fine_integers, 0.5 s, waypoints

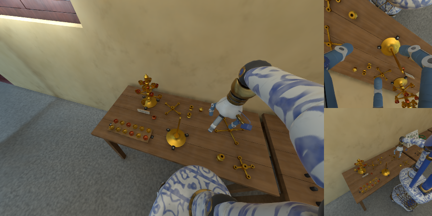R 362 85 390, -2 4 -100, -17 99 4, 90, tips 0 -58 147, 44 25 147, -44 25 147. Base. Camera 8 185 829, 57 28 -77, 44 -90 0
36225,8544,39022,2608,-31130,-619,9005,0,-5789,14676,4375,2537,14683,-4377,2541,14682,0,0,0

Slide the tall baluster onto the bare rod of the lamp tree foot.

37997,706,26829,5671,-30573,-1317,6366,0,-3925,14675,3376,1985,14686,-3378,1989,14686,7,12,1
